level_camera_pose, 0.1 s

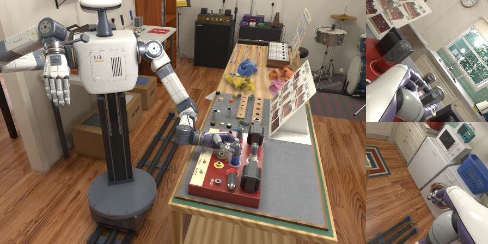R -394 451 923, 0 100 0, 28 0 -96, 96, tips 15 -12 123, 21 106 124, 4 106 125, -13 107 122, -28 104 102. L 212 661 915, 57 2 -82, -82 -3 -57, 13, tips 15 -27 124, 15 -66 125, 7 -45 64, -10 -43 56, -22 -42 51. Base. Camera 788, 1 51 86, 100 -2 0
R402613481500600500528500404096t500500500i500500500m500500500r500500500l500500500 L553665479557502418418497443013t500500500i500500500m500500500r500500500l500500500 B500500500

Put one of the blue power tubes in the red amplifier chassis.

L553667479557503418418497443000t504460482i508537481m500500501
